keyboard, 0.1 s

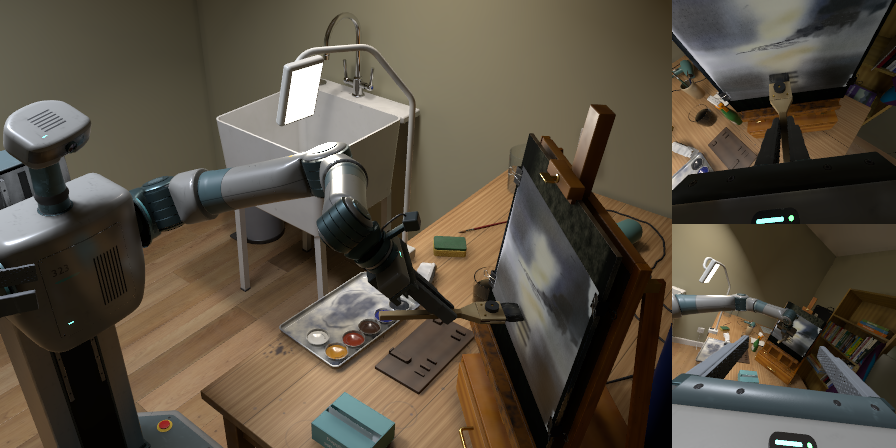R -419 550 697, 91 7 42, 42 -33 -85, 128. L 185 753 878, 68 73 4, 7 0 -100, 13. Base. Camera 1147, 0 54 84, 100 1 0

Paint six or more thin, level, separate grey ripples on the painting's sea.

R> s1 L> d3 r1 s1 x13
